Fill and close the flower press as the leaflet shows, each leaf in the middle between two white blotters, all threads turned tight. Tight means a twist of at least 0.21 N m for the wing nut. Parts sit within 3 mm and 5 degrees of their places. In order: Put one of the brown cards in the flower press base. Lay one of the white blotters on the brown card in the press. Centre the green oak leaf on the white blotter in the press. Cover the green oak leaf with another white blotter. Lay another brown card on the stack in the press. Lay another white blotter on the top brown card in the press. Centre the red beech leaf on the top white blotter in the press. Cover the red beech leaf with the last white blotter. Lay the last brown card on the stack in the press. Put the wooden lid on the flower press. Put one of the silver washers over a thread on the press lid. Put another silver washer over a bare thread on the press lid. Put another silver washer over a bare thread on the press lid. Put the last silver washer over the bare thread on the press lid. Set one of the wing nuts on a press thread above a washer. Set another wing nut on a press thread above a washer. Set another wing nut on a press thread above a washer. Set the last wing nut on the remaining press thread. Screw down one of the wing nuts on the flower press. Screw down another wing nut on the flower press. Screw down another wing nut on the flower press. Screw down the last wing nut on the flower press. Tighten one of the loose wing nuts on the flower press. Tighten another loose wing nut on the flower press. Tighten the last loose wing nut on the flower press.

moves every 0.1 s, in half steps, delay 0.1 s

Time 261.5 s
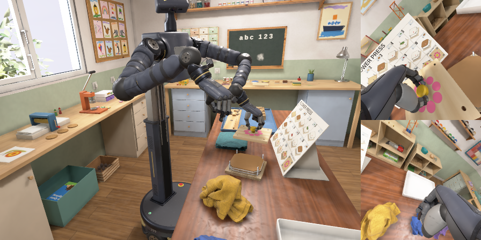C521 R531567426500600500582500442000t521544580i517548625m506543574r490540566l478539560e443548471 L591619524500600500412500548024t514472624i523434625m506432625r490457556l478459551e597541606

L467536430e452524435
L473538447498502500500
L481534464
L488528477
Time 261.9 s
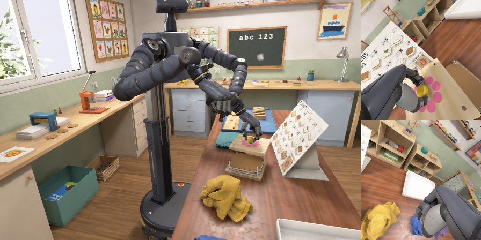C521 R530567426500600500582500442000t521544580i517548625m506543574r490540566l478539560e443548471 L583626508501600500414500550024t515472624i524434625m506433625r490457556l478459551e586547592

L495518489
hold
hold
hold
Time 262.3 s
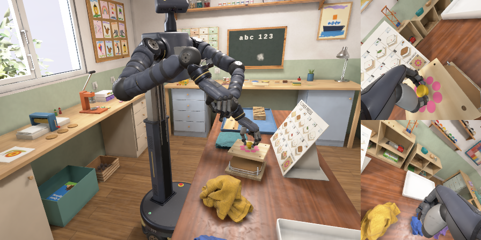C521 R530567426500600500582500442000t521544580i517548625m506543574r490540566l478539560e443548471 L581630505501600500414501550024t515472624i524434625m506433625r490457556l478459551e582550588

hold
hold
L502500502
hold
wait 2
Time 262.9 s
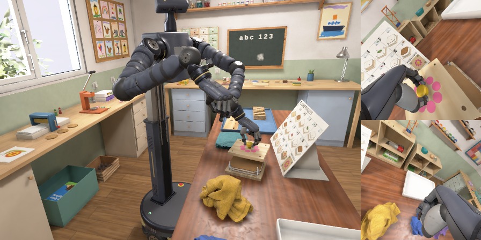C521 R530567426500600500582500442000t521544580i517548625m506543574r490540566l478539560e443548471 L581630505501600500414501550024t515472624i524434625m506433625r490457556l478459551e582550589

L495500489
L486502477500498498500e475522488
L481502470e467530485
L481504470500498498500t504475491m499514494e466528483
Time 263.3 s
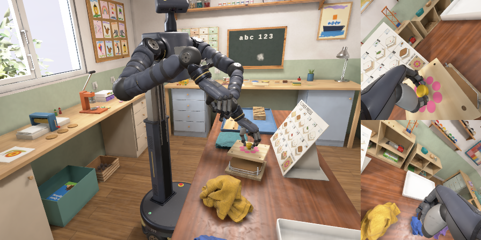C521 R531567427500600500582500442000t521544580i517548625m506543574r490540566l478539560e443548471 L579631501501600500413501550024t515472624i524434625m506433625r490457556l478459551e578554587

L485502470500496498500e465520485
L484506476e465522485
L491508485e475518491
L497512494e484516498
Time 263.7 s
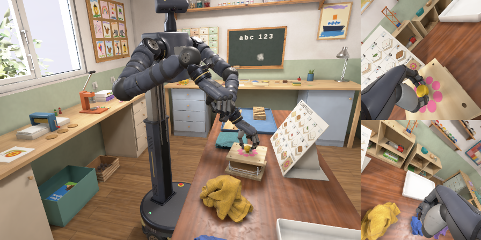C521 R530567426500600500582500442000t521544580i517548625m506543574r490540566l478539560e443548471 L576631496502600500412501548024t516472624i523434625m505433625r490457556l478459551e572558584

L500512498e490512501
L498514500e490512503
L500514500498500500500
L500512500
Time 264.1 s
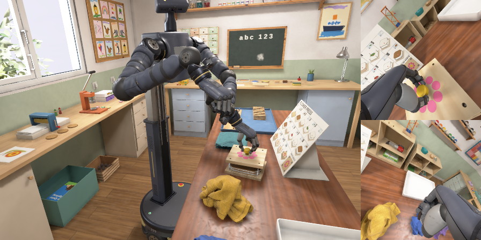C521 R530567426500600500582500442000t521544580i517548625m506543574r490540566l478539560e443548471 L576634496502600500412502548024t516472624i523434625m505433625r490457556l478459551e568561583

L500508502t501474491
hold
hold
L502506502500498500500
L502506502500496500500
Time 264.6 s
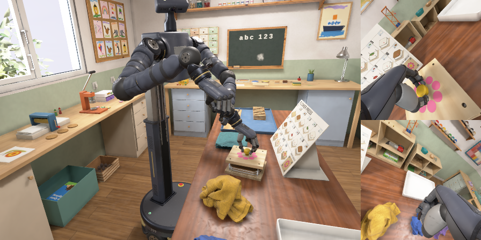C521 R530567427500600500582500442000t521544580i517548625m506543574r490540566l478539560e443548471 L575635495502600499412502548024t516472624i523434625m505433625r490457556l478459551e568562584

L502506502502498500500
L500506504502502500500
L500506502500504500500
L500506502500504500500
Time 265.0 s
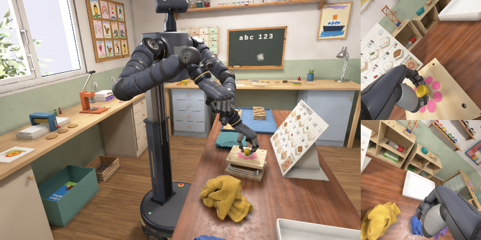C521 R530567427500600500582500442000t521544580i517548625m506543574r490540566l478539560e443548471 L575635495502600500412502547024t515472624i523434625m505433625r490457556l478459551e568562583

L500504500
L500504500500498500500
L502506498500496500500
L502506498500496500500
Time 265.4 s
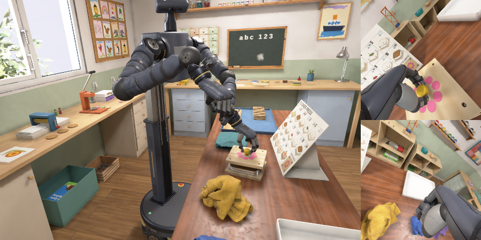C521 R530567427500600500582500442000t521544580i517548625m506543574r490540566l478539560e443548471 L575635495502600500412502548024t516472624i523434625m505433625r490457556l478459551e568562583

L504504500500500500500
L506504503
L506506503500504500500t501475491
L504506504500504500500
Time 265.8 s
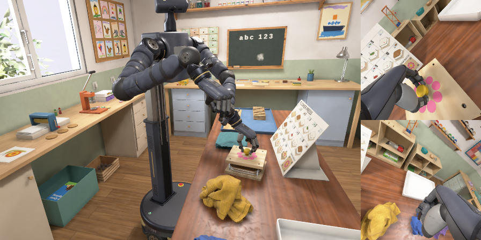C521 R530567427500600500582500442000t521544580i517548625m506543574r490540566l478539560e443548471 L575635495502600500412502547024t515472624i523434625m505433625r490457556l478459551e567562583

hold
L502506504500498500500
L500506502500496500500
L500504502500496500500
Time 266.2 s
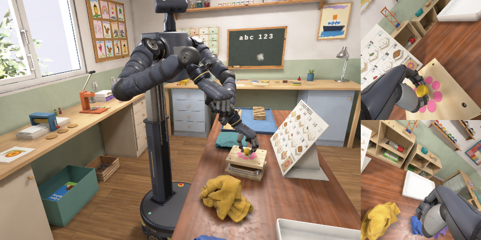C521 R530567427500600500582500442000t521544580i517548625m506543574r490540566l478539560e443548471 L575635496502600499412502548024t515472624i523434625m505433625r490457556l478459551e568562584

L500504500
L500506498500502500500
L502506498
L504504500
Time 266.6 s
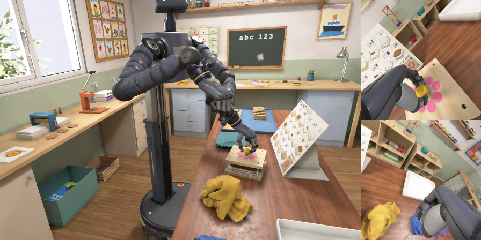C521 R530566427500600500582500442000t521544580i517548625m506543574r490540566l478539560e443548471 L575635496502600500412502547023t515472624i523434625m505433625r490457556l478459551e568562584

hold
hold
hold
hold
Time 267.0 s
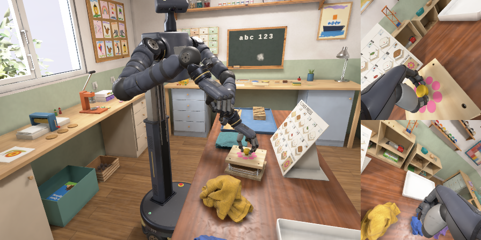C521 R530567427500600500582500442000t521544580i517548625m506543574r490540566l478539560e443548471 L575635496502600500412502547024t515472624i523435625m505433625r490457556l478459551e568562584

hold
L504494500
L504486500t500475491
L507480507
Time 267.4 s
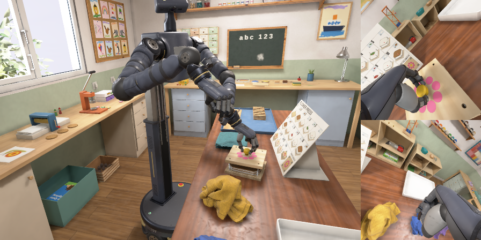C521 R530567426500600500582500442000t521544580i517548625m506543574r490540566l478539560e443548471 L575634496502600500412502547024t515472624i523435625m505433625r490457556l478459551e569562584

L512482519
L519486532
L522492538e541490532
L523496536e537492532
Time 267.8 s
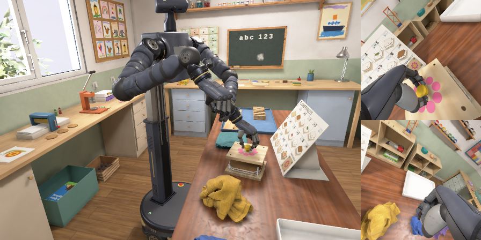C521 R530567426500600500582500442000t521544580i517548625m506543574r490540566l478539560e443548471 L577631499503600500412503548024t514472624i523435625m505433625r490457556l478459551e573561588

L519496530
L510498517
hold
hold
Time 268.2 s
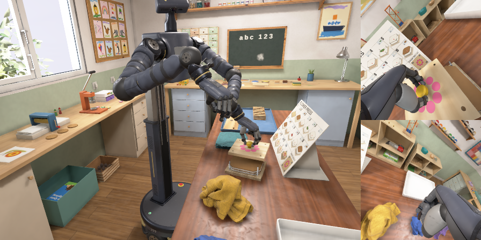C521 R531567427500600500582500442000t521544580i517548625m506543574r490540566l478539560e443548471 L581630506502600499412502547024t514472624i523435625m505433625r490457556l478459551e579561593

hold
L493502489500500502500
L488504477
L483504468
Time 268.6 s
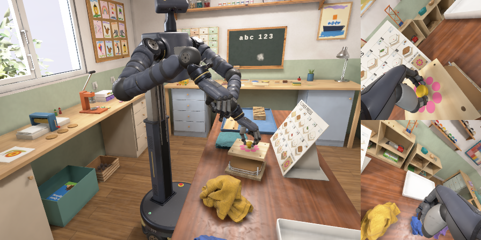C521 R530567426500600500582500442000t521544580i517548625m506543574r490540566l478539560e443548471 L580630505502600500412502548024t514472624i523435625m505433625r490457556l478459551e578561593

L483504468
L481504470
L484506474500500502500
L492508483
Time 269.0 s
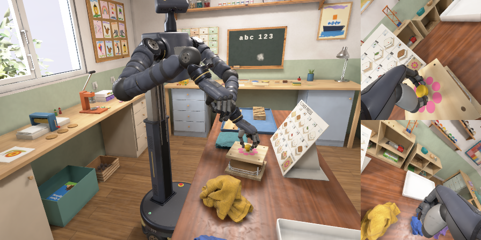C521 R530567426500600500582500442000t521544580i517548625m506543574r490540566l478539560e443548471 L577631498501600500412501548024t514472624i523435625m505433625r490457556l478459551e572561586

L497512492
L500514498t503475491
L502516500
L504516500
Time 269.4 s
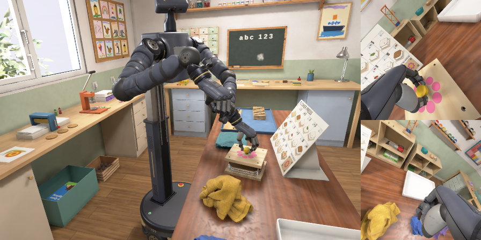C521 R530567426500600500582500442000t521544580i517548625m506543574r490540566l478539560e443548471 L575633495501600500412501548024t514472624i523435625m505433625r490457556l478459551e568562584

L502514500
hold
hold
hold
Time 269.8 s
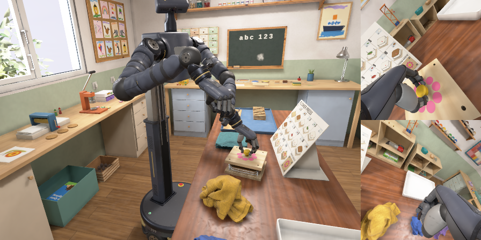C521 R531567427500600500582500442000t521544580i517548625m506543574r490540566l478539560e443548471 L575636495500600500412501548024t514472624i523435625m505433625r490457556l478459551e567563583

hold
hold
hold
hold
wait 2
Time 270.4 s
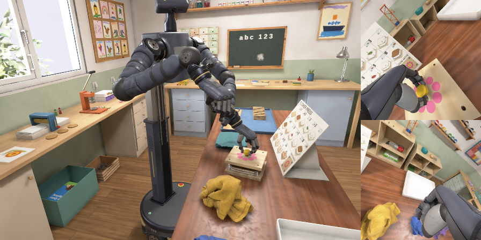C521 R530567426500600500582500442000t521544580i517548625m506543574r490540566l478539560e443548471 L575636495501600500412501548024t514472624i523435625m505433625r490457556l478459551e567563583

hold
hold
hold
hold
hold
hold
hold
hold
hold
hold
hold
hold
hold
hold
hold
hold
hold
hold
hold
hold
hold
hold
hold
hold
hold
hold
Lt504475491i498513496m501514494
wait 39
Lt505475491
hold
hold
hold
hold
hold
hold
hold
hold
L500512500
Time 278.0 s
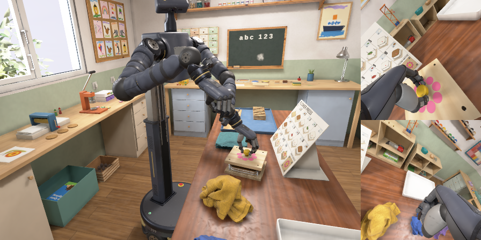C521 R530567427500600500582500442000t521544580i517548625m506543574r490540566l478539560e443548471 L575636495501600500412501548024t516472624i523435625m507433625r490457556l478459551e567563583

L500522500
L498524500
L498518500e492498495
L500510500e498496496
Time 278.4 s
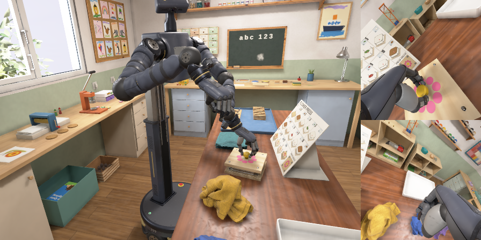C521 R530567426500600500582500442000t521544580i517548625m506543574r490540566l478539560e443548471 L575640495501600500412501548024t516472624i523435625m507433624r490457556l478459551e565564583

L500506500t502481494i499509497m499511496e502496498
Lt501493499i500503499m500504499
Lt500501500i500499500m500499500
Lt500502500i500498500m501498500
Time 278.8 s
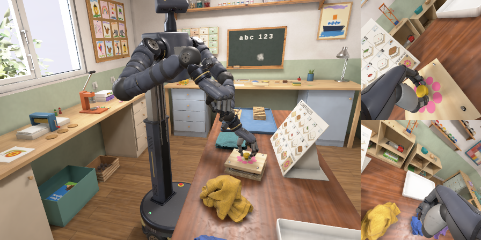C521 R530567427500600500582500442000t521544580i517548625m506543574r490540566l478539560e443548471 L575640495501600499412501548025t516473624i524435625m506432625r490457556l478459551e565563582

Lt500503500i500496500m500497500
Lt500504500i500496500m500497500
Lt500511500i500489501m500488500r500501502l500500503
Lm500491500r500502506l500501503
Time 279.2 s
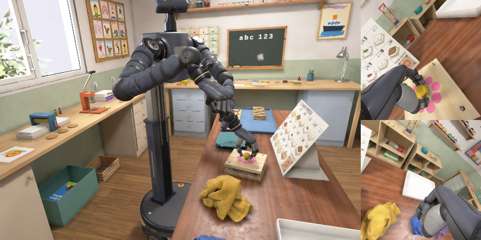C521 R530567426500600500582500442000t521544580i517548625m506543574r490540566l478539560e443548471 L575640495501600500412501548034t515477624i524430625m507428625r490457556l478459551e564563582

Lm500495500r500500505l501502506
Lr500501503
Lr500500502l500500503
Lr500500502l500500502
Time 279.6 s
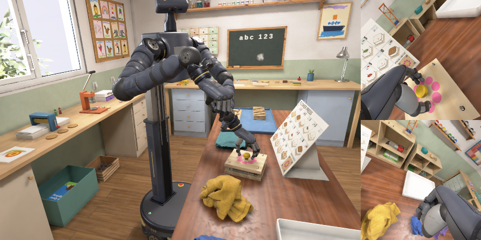C521 R530567426500600500582500442000t521544580i517548625m506543574r490540566l478539560e443548471 L575640495501600500412501548050t515486624i524422626m507420625r490459562l479461557e564563582

L502498502r500500502
L502484502r500500502
L502466500l501500501
L500454500r500500502
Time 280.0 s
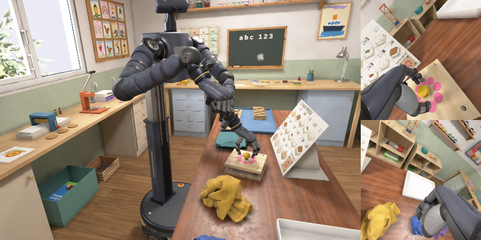C521 R530567427500600500582500442000t521544580i517548625m506543574r490540566l478539560e443548471 L575638495501600500412501548050t515486624i524422626m507421625r490459564l478461559e566563583

L502448500r500501501
L502458500r500501501
L500470500
hold
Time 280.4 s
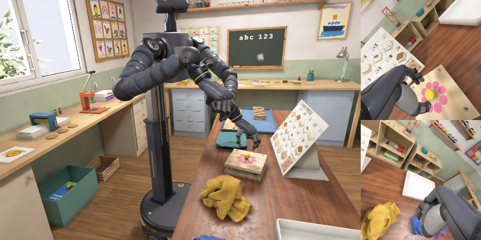C521 R530567427500600500582500442000t521544580i517548625m506543574r490540566l478539560e443548471 L575628495501600499412501548050t515486624i524422626m507421625r490460566l479461560e570560584

L502498500
hold
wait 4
Lt504498501i500495500m500499501
Lt528484499i501478498m500490502r500501505l500501501
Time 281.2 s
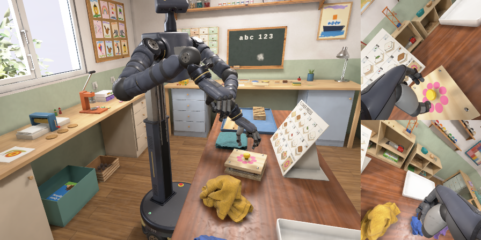C521 R530567427500600500582500442000t521544580i517548625m506543574r490540566l478539560e443548471 L575627495501600500412501548050t516486624i524421626m507420625r490460566l479461560e571559584

Lt549461487i502460490m499468502r498491535l499500516
Lt547442469i502448476m498440486r494448553l492480539
Lt519434457i502460476m498442476r492404528l482437536
Lt491447462i501479483r494414498l480424510
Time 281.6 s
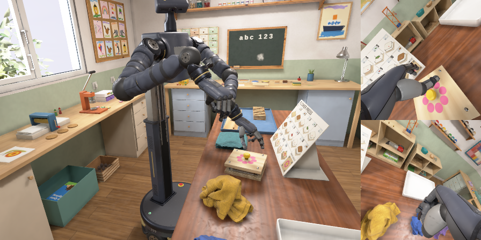C521 R530567427500600500582500442000t521544580i517548625m506543574r490540566l478539560e443548471 L575627495501600500412501548053t571438604i526371610m505371621r485430617l476451592e571559584

Lt485470479i500493493m499487488r499453482l486443487
Lt492491494i498502502m500498498l495477486
Lt497507507i493523519m499522515r501506504l498496496
Lt493522513i490555529m499570520r503547517l502517510
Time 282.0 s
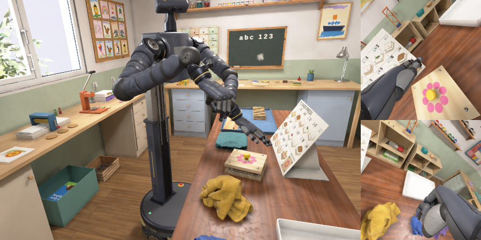C521 R530567427500600500582500442000t521544580i517548625m506543574r490540566l478539560e443548471 L575627495501600500412501548029t560399576i525361602m504349605r483361604l457381589e571559584

Lt482535511i492575521m501598486r506587495l513559510
Lt470542500i498566506m502577457r506582457l520575479
Lt473536495i501538497m503534457r504545451l515553461
Lt481523495i501516497l510518467
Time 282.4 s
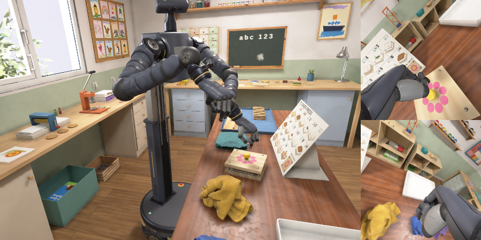C521 R530567427500600500582500442000t521544580i517548625m506543574r490540566l478539560e443548471 L575627495501600500412501548000t535440587i516442627m505454589r489457585l472456585e571559584

Lt491510497m500502493
Lt498502498i501504499m500500495r500500495l501501494
Lt498501497l500500496 B500500503
Lt499501498i500501500 B500500513
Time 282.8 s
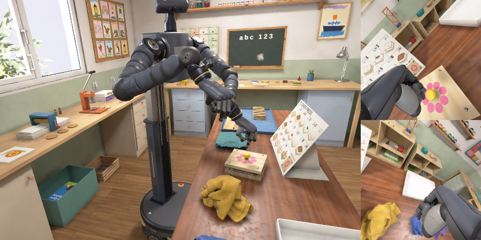C521 R530567427500600500582500442000t521544580i517548625m506543574r490540566l478539560e443548471 L575627495501600500412501548000t522455582i517451625m506457575r490460568l478462562e571559584

B500500529
R506502503 B500500544
R512502505 L510504505 B500500555
R517500508 L513504507 B500500564
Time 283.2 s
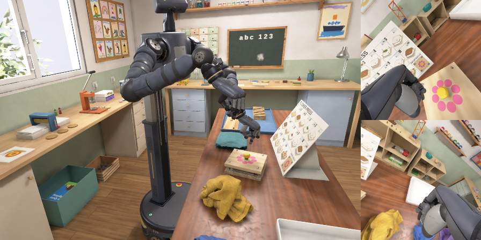C521 R545567432500600500587500450000t521544580i517548625m506543574r490540566l478539560e453548468 L583626504501600500408501539000t521456580i517453624m506456574r490460567l478461560e573559591

B500500571
B500500574
R519502510 B500500573
L508506501 B500500570
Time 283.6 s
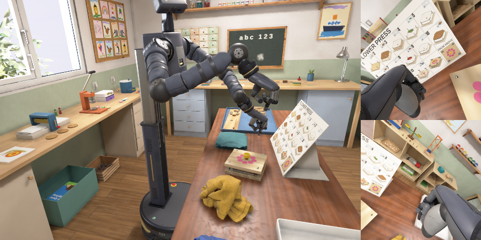C521 R581566452500600499595500470000t521544580i517548625m506543574r490540566l478539560e484549467 L602626531501600500402501519000t521456580i517453624m506456574r490460567l478461560e573559613

B500500563
B500500552
B500500539
R499506492 L501504494 B501500527
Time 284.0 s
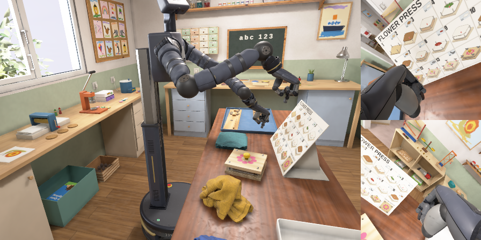C521 R605566471500600499599500486000t521544580i517548625m506543574r490540566l478539560e508549470 L613626553501600500400501502000t521456580i517453624m506456574r490460567l478461560e569559628

B501500514
R493496507 L497502506
hold
hold
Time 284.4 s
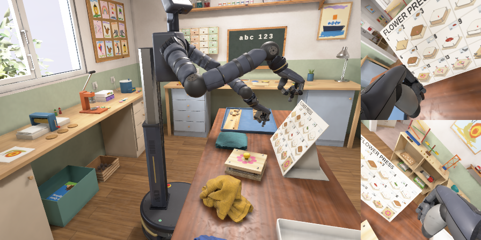C521 R611567477499600499600500490000t521544580i517548625m506543574r490540566l478539560e513548471 L616627558500600500400500498000t521456580i517453624m506456574r490460567l478461560e568559633

hold
hold
hold
hold
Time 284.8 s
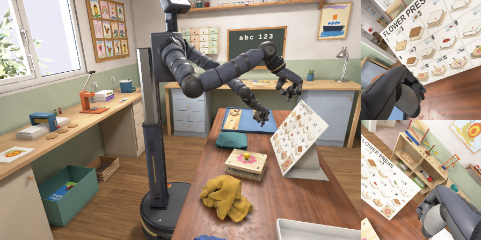C521 R609567475500600499599500490000t521544580i517548625m506543574r490540566l478539560e511548471 L614627557501600500400501498000t521456580i517453624m506456574r490460567l478461560e567559633

hold
hold
L502504524500498500500
L504506557
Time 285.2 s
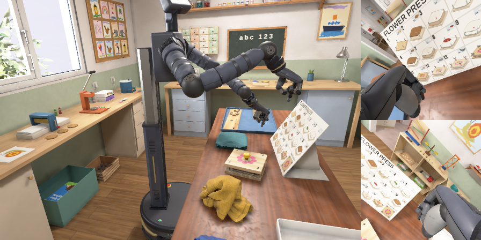C521 R609566476500600499599500490000t521544580i517548625m506543574r490540566l478539560e512548471 L614626557501600500400501498000t521456580i517453624m506456574r490460567l478461560e567559633

L505510591500496500500
L503510609500494502500e514502602
L503508617500492502500e510496607
L503506613500494500500e502494607
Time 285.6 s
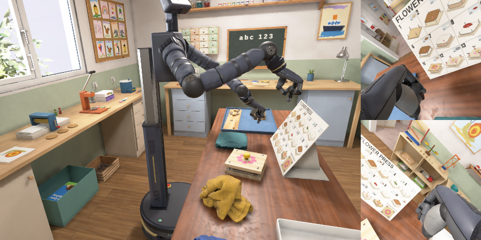C521 R609566476500600499599500490000t521544580i517548625m506543574r490540566l478539560e512548471 L615627577501600500400501494000t521456580i517453624m506456574r490460567l478461560e570561650

L503510613500494500500e494494604
L503510613500494502500e488492601
L505508615500494502500e484486599
L505508617500494502500e479484596
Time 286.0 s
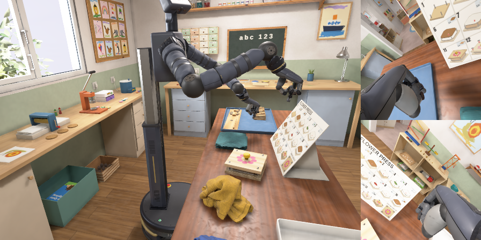C521 R609566476500600500599500490000t521544580i517548625m506543574r490540566l478539560e512548471 L615628602501600499401501490000t521456580i517453624m506456574r490460567l478461560e569560672

L503510617502494500500e473480592
L501510615502494500500e469478587
L503508613500494502500e466476583
L505508613500492502500e462474581
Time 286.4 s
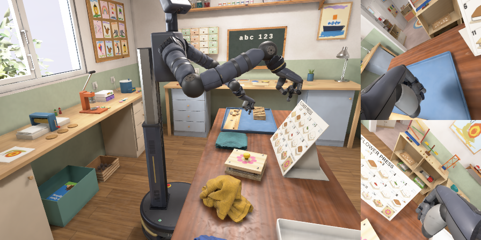C521 R609566476500600499599500490000t521544580i517548625m506543574r490540566l478539560e512548471 L615630627501600500401501485000t521456580i517453624m506456574r490460567l478461560e563556692

L505508615500492500500e458470576
L503510615500494500500e457468570
L503508615500494500500e456468564
L503508613500494500500e456468558
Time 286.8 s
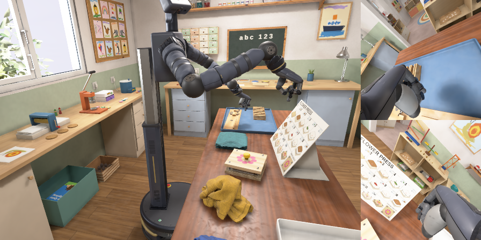C521 R609566476500600499599500490000t521544580i517548625m506543574r490540566l478539560e512548471 L616631651501600500402500480000t521456580i517453624m506456574r490460567l478461560e554550708

L503508613500494500500
L503508615500494502500
L503508615500492502500
L503508615500494500500
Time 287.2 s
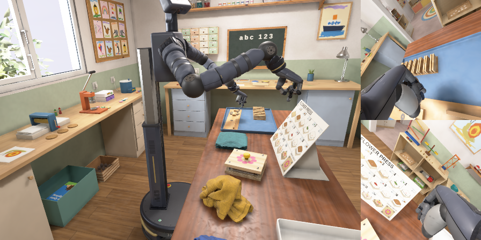C521 R609566476500600499599500490000t521544580i517548625m506543574r490540566l478539560e512548471 L616632676500600500403500476000t521456580i517453624m506456574r490460567l478461560e545544720

L503508615502494500500e467468531
L503508615502494500500
L505508613500494500500
L503510613500494500500
